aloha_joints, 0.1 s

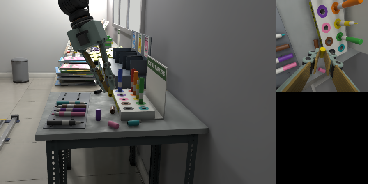R joints 18 51 101 -69 6 -16, 906 -325 113, 37 -22 -90, 83 -36 43, 18. Torso joints 194. Base. Camera 823 -1379 388, 18 94 -27, 98 -18 4
[0.321, 0.892, 1.771, -1.210, 0.100, -0.285, 0.10, 0.194, 0.000, 0.000, 0.000]

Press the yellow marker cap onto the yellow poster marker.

[0.343, 0.876, 1.798, -1.140, -0.016, -0.228, 0.00, 0.194, 0.000, 0.000, 0.000]
